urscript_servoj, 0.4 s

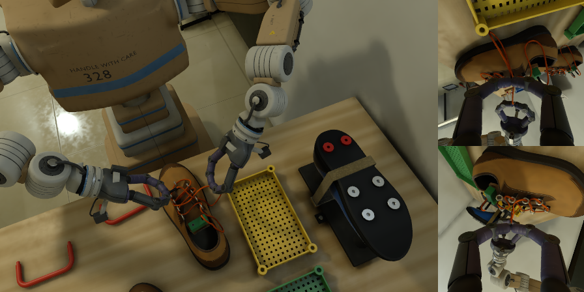R joints 115 27 -95 89 -37 16 -30, 529 -3 154, 28 75 -59, -86 -7 -50, 0, tips 0 -9 130, 0 8 131. L joints 122 30 -111 83 -36 31 -27, 541 88 119, 21 -67 -71, 94 -5 33, 0, tips 0 7 132, 0 -5 132. Torso joints 300. Base. Camera 803 29 794, -45 15 -88, 42 91 -5
servoj([2.0011, 0.4718, -1.6627, 1.5589, -0.6532, 0.2779, -0.5264]) # right
rq_move(255) # right
set_thumb([0.000, -0.009, 0.130]) # right
set_index([0.000, 0.008, 0.131]) # right
servoj([2.1307, 0.5284, -1.9398, 1.4550, -0.6253, 0.5469, -0.4719]) # left
rq_move(255) # left
set_thumb([0.000, 0.007, 0.132]) # left
set_index([0.000, -0.005, 0.132]) # left
set_torso([0.300])
set_base([0.000, 0.000, 0.0000])

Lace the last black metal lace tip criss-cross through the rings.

set_thumb([0.000, -0.003, 0.127]) # right
set_index([0.000, -0.002, 0.126]) # right
servoj([2.0789, 0.5219, -1.9547, 1.4550, -0.5913, 0.5073, -0.5208]) # left
set_thumb([0.000, 0.001, 0.127]) # left
set_index([0.000, 0.004, 0.127]) # left
set_base([0.000, 0.000, 0.0001])
